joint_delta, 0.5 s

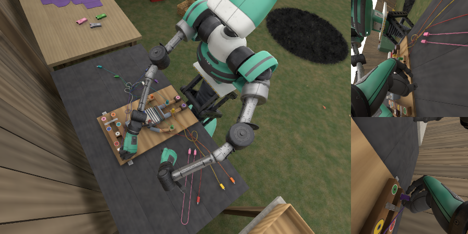R joints 71 -5 -85 40 45 -22 -31, 684 121 45, 70 -13 -70, 19 98 2, 8, tips 21 31 125, 21 63 125, 5 45 115, -9 33 67, -20 34 60. L joints 81 40 -92 50 128 -97 -159, 518 255 67, 17 -41 -90, 92 39 0, 9, tips 21 -30 124, 21 -63 125, 5 -44 116, -9 -33 67, -20 -34 60. Torso joints 281. Base. Camera 671 409 928, -34 -33 -88, -83 55 12

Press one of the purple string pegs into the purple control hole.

R505539510580465456542504t501500500i500500500m501508508r500500500l501500500 L501502500504500500502501t500500500i500500500m500500500r500500501l501500500 B500500500
